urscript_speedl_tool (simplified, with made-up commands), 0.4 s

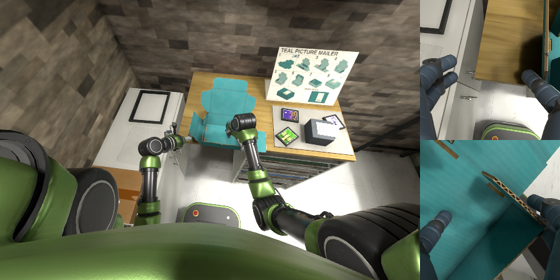R 141 783 392, 19 97 -13, 59 -22 -78, 94, tips 0 -58 145, 12 53 147, -12 53 147. L -156 727 407, -1 73 69, 100 7 -6, 81, tips 0 49 145, 12 -48 147, -12 -49 147. Base. Camera 815, 0 89 46, 100 0 0

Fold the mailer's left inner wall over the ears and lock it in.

right: speedl(in_tool([0.004, -0.002, -0.015, -0.22, 0.03, -0.08]), a=5)
right: rq_move(64)
right: set_thumb([0.000, 0.010, 0.002])
right: set_index([0.000, 0.000, 0.000])
right: set_middle([0.000, 0.000, 0.000])
left: speedl(in_tool([0.074, 0.095, 0.044, -0.50, -0.02, 0.02]), a=5)
left: rq_move(49)
left: set_thumb([0.000, 0.020, 0.000])
left: set_index([0.000, -0.012, 0.000])
left: set_middle([0.000, -0.009, 0.000])
set_base([0.000, 0.000, 0.000])
